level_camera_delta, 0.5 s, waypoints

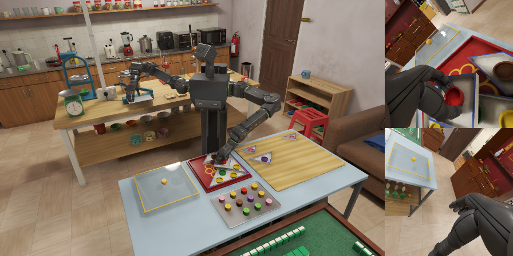R -404 601 1453, 0 100 0, -27 0 -96, 81, tips 13 -10 103, 18 89 104, 3 90 105, -11 90 102, -24 88 86. L 143 868 1093, 1 100 0, 91 -1 42, 34, tips 13 -16 104, 20 -62 105, 5 -62 105, -8 -34 49, -17 -32 45. Base. Camera 934, -2 50 86, 100 4 0

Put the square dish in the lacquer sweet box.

R499500500500500500500 L409515470499512500486t502476494i499511498m500513496r500500500l501500500 B500500500
